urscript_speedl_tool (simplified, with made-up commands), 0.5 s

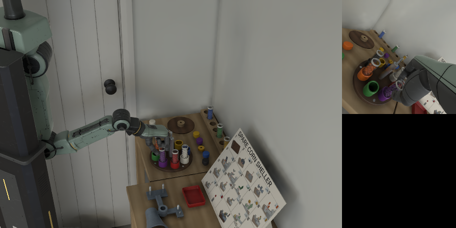R -27 1316 1540, 24 97 -5, 90 -20 38, 13, tips 20 34 149, 20 78 150, 8 54 75, -13 52 68. Base. Camera 1415, 1 59 81, 100 -1 0

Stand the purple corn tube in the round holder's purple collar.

speedl(in_tool([0.003, -0.004, 0.020, 0.00, 0.00, 0.00]), a=5)
rq_move(205)
set_thumb([-0.001, -0.015, 0.000])
set_index([-0.002, 0.014, 0.000])
set_middle([0.000, -0.001, 0.011])
set_ring([0.000, -0.005, 0.011])
set_base([0.000, 0.000, 0.000])
